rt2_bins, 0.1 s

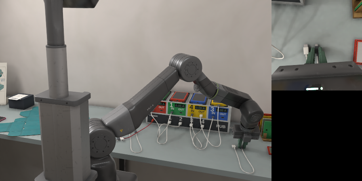R 533 -536 16, 42 8 -90, 19 -98 0, 11. Base. Camera -848 -440 641, 92 29 -27, 31 -95 1

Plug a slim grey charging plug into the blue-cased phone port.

0 127 128 129 128 128 128 254 128 128 128
